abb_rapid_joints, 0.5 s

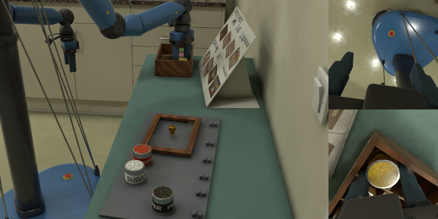R joints -12 24 77 0 -102 86, 569 -114 915, -1 0 -100, -96 -28 1, 51. L joints 0 -44 124 0 -81 0, 165 216 827, 0 0 -100, 0 -100 0, 94. Torso joints 762. Base. Camera -162 -1616 1542, 35 81 -46, 92 -40 1
T_ROB_R: MoveAbsJ [-11.7,24.2,77.5,0.0,-102.1,85.6], vmax, fine, tool0;
T_ROB_R: g_MoveTo 50.6;
T_ROB_L: MoveAbsJ [0.1,-43.5,124.5,0.0,-80.9,-0.1], vmax, fine, tool0;
T_ROB_L: g_MoveTo 94.0;
Set_torso [761.6];
Set_base [0.0,0.0,0.0];

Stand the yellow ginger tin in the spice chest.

T_ROB_R: MoveAbsJ [-11.7,24.1,76.8,-0.1,-101.0,85.7], vmax, fine, tool0;
T_ROB_R: g_MoveTo 65.6;
T_ROB_L: MoveAbsJ [0.1,-43.5,124.4,0.0,-81.0,-0.1], vmax, fine, tool0;
